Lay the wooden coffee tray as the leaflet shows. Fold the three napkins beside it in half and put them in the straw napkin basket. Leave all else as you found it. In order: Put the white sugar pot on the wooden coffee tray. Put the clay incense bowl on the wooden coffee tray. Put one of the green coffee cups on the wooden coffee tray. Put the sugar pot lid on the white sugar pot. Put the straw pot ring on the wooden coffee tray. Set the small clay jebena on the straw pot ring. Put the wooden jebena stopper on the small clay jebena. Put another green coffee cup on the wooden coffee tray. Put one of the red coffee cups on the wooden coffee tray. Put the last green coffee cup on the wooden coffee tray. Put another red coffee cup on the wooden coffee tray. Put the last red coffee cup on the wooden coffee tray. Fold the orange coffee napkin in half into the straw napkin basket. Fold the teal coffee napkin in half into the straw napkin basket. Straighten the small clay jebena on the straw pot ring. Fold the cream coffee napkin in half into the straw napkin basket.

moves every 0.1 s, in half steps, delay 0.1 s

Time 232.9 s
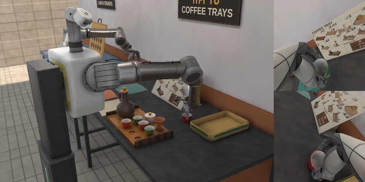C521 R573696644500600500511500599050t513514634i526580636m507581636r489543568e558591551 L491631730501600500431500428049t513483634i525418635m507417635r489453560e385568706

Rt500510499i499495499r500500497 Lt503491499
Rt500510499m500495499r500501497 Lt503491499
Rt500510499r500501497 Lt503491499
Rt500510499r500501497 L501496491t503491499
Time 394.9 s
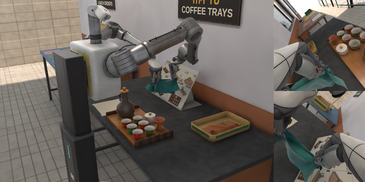C521 R560649698500600500453500588000t518545635i526553635m507555636r489547560e566553606 L526648680500600500453500588000t517459635i525446635m504449634r489453560e449570753

Rt502519492 Lt503474490 B497456500
Rt502519493 Lt503474490 B497462500
Rt502519493 Lt503474489 B498468500
Rt502519493 Lt503474489 B499475501
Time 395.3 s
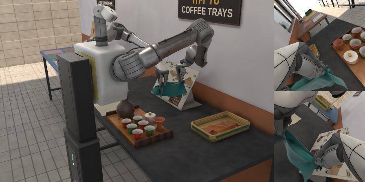C521 R569649682500600500453500588000t518545635i526553635m507555636r489547560e576553589 L535649664500600500453500588000t517459635i525446636m504449634r489453560e459570736

Rt502519493 Lt503474490 B499483500
Rt502519493 Lt503474490 B499491500
Rt502519493 Lt503474490 B501494500
Rt502519493 Lt503474490 B504486500
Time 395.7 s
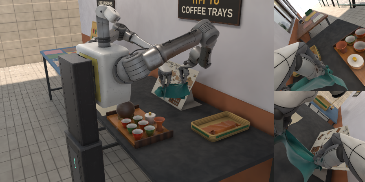C521 R572649677500600500453500588000t518545635i526553635m507555636r489547560e580553582 L538649659500600500453500588000t517459635i525446635m504449634r489453560e463570729

Rt502519493 Lt503474490 B508472500
Rt502519492 Lt503474489 B512458500
Rt502519492 Lt503474489 B515449500
Rt502519492 Lt503474490 B516447500
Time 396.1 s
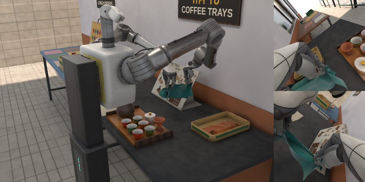C521 R582649669501600499453501588000t518545635i526553635m507555636r489547560e589554575 L548648651501600500452501588000t517459635i525446635m504449634r489453560e471570722

Rt502519493 Lt503474490 B514452500
R489496506500500500500t502519493 L489498506500500500500t503474490 B511462500
Rt502519493 Lt503474490 B506476500
Rt502519493 Lt503474490
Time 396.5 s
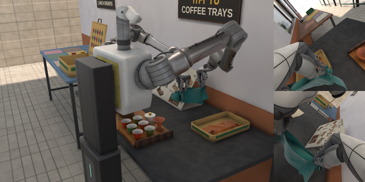C521 R598649656500600500453499588000t518545635i526553635m507555636r489547560e605553561 L564649637500600500453499588000t517459635i525446635m504449634r489453560e487570709

Rt502519493 Lt503474489
Rt502519493 Lt503474489
Rt502519493 Lt503474490
Rt502519493 Lt503474490
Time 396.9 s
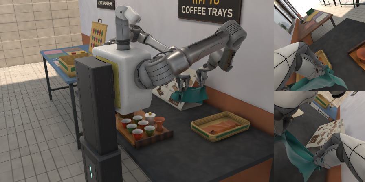C521 R597648656500600500453500588000t518545635i526553635m507555636r489547560e607553560 L563648638500600500453500588000t517459635i525446635m504449634r489453560e489570708

Rt502519493 Lt503474490
Rt502519492 L501498496t503474490
Rt502519492 Lt503474490
Rt502519492 Lt503474489
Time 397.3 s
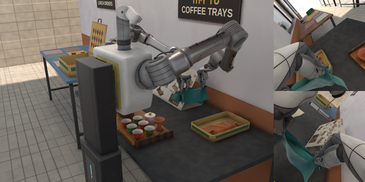C521 R598649655500600500453500588000t518545635i526553635m507555636r489547560e607554560 L564649637500600500453500588000t517459635i525446636m504449634r489453560e489570707

Rt502519493 Lt503474489
Rt502519493 Lt503474490
Rt502519493 Lt503474490
Rt502519493 Lt503474490
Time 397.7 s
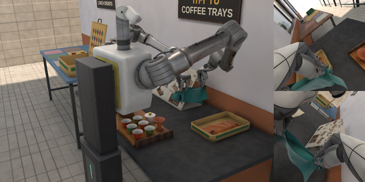C521 R598649656500600500453500588000t518545635i526553635m507555636r489547560e607554560 L564649638500600500453500588000t517459635i525446635m504449634r489453560e489570707

Rt502519493 Lt503474490
Rt502519493 Lt503474490
Rt502519493 Lt503474489
Rt502519493 Lt503474489
Rt502519492 Lt503474490
Rt502519492 Lt503474490
Rt502519492 Lt503474490
R499500498t502519493 L499500498t503474490
R504506501t502519493 L504508501t503474490
R510516505t502519493 L510516505t503474489
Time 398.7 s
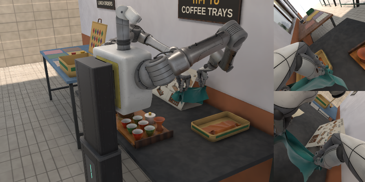C521 R598649656500600500453500588000t518545635i526553635m507555636r489547560e607554560 L564649638500600500453500588000t517459635i525446636m504449634r489453560e489570707

R518526511t502519493 L516524509t503474489
R522532514t502519493 L522532514t503474490
R526536514t502519493 L525538517t503474490
R526540514t502519493 L527538516t503474490
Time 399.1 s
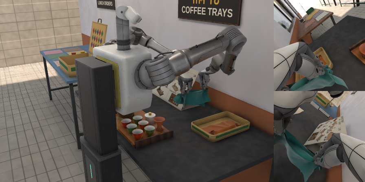C521 R602655659500600500453500588000t518545635i526553635m507555636r489547560e607559562 L568655640500600500453500588000t517459635i525446635m504449634r489453560e491574707

R527540516t502519493 L527540516t503474490
R527540516t502519492 L527540516502502499500t503474489
R528540516t502519492 L527540516t503474489
R527540516t502519492 L527540516t503474490
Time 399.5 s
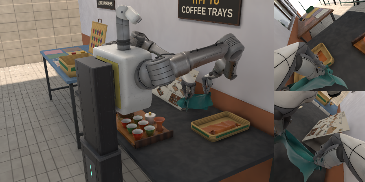C521 R608664663499600500453500588000t518545635i526553635m507555636r489547560e607569567 L574664645500600500454500589000t517459635i525446635m504449634r489453560e495582706

R528540516t502519493 L527540516499500498500t503474490
R527540512501502497500t502519493 L527540512t503474490
R528540503t502519493 L529540505t503474490
R530538490t502519493 L528538490t503474490
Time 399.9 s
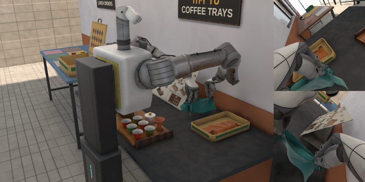C521 R614673666500600500454500589000t518545635i526553635m507555636r489547560e606581571 L580673648500600500454500589000t517459635i525446635m504449634r489453560e498590705

R529532473500500500500t502519493 L527532474502500499500t503474489
R526526459t502519493 L525528462t503474489
R525522454t502519493 L525522454t503474490
R522520453t502519493 L522518453t503474490
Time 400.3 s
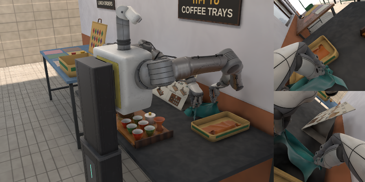C521 R621680661500600500454500589000t518545635i526553635m507555636r489547560e607588569 L586680643500600500454500589000t517459635i525446635m504449634r489453560e505596701

R519516451t502519493 L522516453t503474490
R521516451t502519492 L522516453t503474490
R522514453t502519492 L522514453t503474490
R521514451t502519492 L521514451t503474490
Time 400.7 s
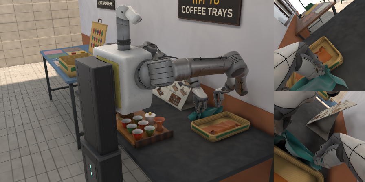C521 R626684651500600500454500589000t518545635i526553635m508555636r489547560e611589562 L591684633500600500454500589000t517459635i525446636m504449634r489453560e513599695

R521514451t502519493 L522512453t503474489
R520512453t502519493 L521510455t503474489
R518508460t502519493 L516508461t503474489
R513506468t502518493 L513506468t503474490
